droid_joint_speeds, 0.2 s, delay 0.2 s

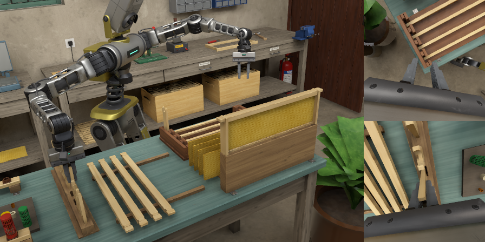R joints 114 112 -113 78 -99 88 7, 200 -674 136, 0 0 -100, -63 -78 0, 9. L joints 108 28 -125 51 -45 73 113, 602 222 240, 6 -29 -96, -98 -17 0, 30. Torso joints 452. Base. Camera 965 -1463 801, -36 83 -42, 93 37 -6

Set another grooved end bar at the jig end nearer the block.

[-0.15, 0.09, 0.01, 0.94, 0.06, 0.01, 0.85, 1.00, 0.00, 0.00, 0.00, 0.00, 0.00, 0.00, 0.00, 0.72, 0.002, 0.000, 0.000, 0.00]
